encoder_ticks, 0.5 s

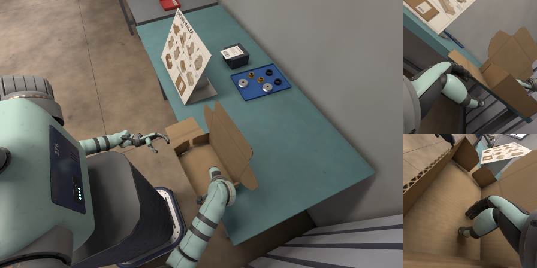R joints 26 18 -27 91 71 -82 -20, 447 -60 795, 8 -1 -100, 27 96 1, 29, tips 12 19 104, 18 60 105, 3 61 105. L joints -25 3 4 88 143 -59 -25, 289 189 776, 40 -91 0, -91 -40 0, 56, tips 13 -5 104, 18 -74 105, 4 -74 105. Torso joints 287. Base. Camera 323 -265 1589, 17 47 -87, 92 -39 -3
2345,2249,1738,3083,2855,1115,1821,29,12,19,104,18,60,105,3,61,105,1759,2085,2094,3054,3670,1381,1766,56,13,-5,104,18,-74,105,4,-74,105,287,0,0,2048

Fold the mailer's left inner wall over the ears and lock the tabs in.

2342,2248,1737,3073,2852,1121,1810,32,14,17,105,18,62,105,3,61,105,1796,2081,2079,3061,3626,1433,1780,57,13,-5,105,18,-73,105,3,-73,105,287,0,0,2048
